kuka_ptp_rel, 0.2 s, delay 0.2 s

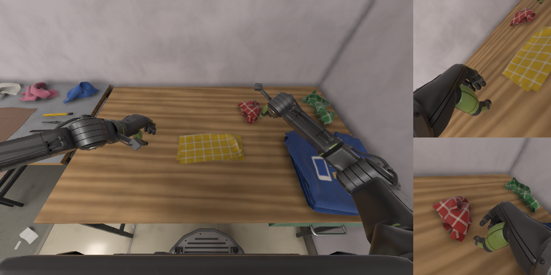R joints 49 35 -50 81 21 -72 88, 641 -266 855, 25 23 -94, 70 -71 2, 15, tips 15 26 125, 15 68 125, 6 43 74, -10 40 66, -22 39 60. L joints 73 70 -88 128 38 -49 56, 457 214 922, 17 -5 -98, -93 33 -18, 32, tips 15 -23 125, 21 -71 125, 4 -70 125, -13 -71 121, -27 -72 109. Torso joints 421. Base. Head 0 52. Camera 98 0 1383, 61 0 -79, 0 -100 0

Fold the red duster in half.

R: PTP_REL {A1 -3.58, A2 0.35, A3 1.61, A4 -0.22, A5 -2.56, A6 6.14, A7 4.23}
R: GRIP(13.9)
